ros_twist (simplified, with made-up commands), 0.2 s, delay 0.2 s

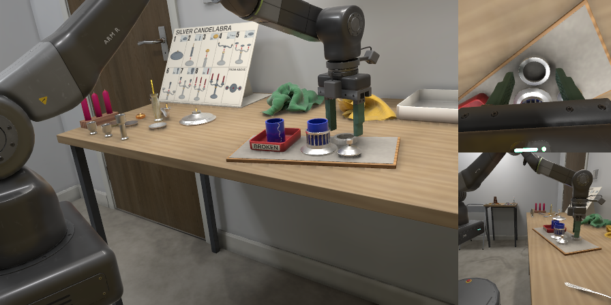R 746 -48 43, 0 0 -100, 0 -100 0, 64. Camera 43 -662 335, 50 80 -33, 81 -57 -12

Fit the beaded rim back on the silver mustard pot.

twist: {linear: {x: 0.003, y: -0.001, z: -0.010}, angular: {x: 0.00, y: 0.00, z: 0.00}}
gripper: {position: 0.064}
